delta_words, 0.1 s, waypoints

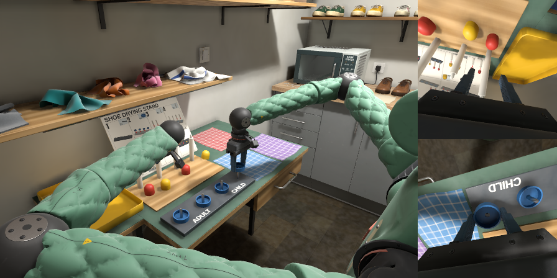R 121 566 964, 0 100 0, -67 0 -74, 55. L -218 494 857, -47 76 44, -68 0 -74, 55. Base. Camera 645, 0 42 91, 100 0 0

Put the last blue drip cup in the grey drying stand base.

R down 9 tipaway 0 close 5 L right 0 tipnear 1 B500500500
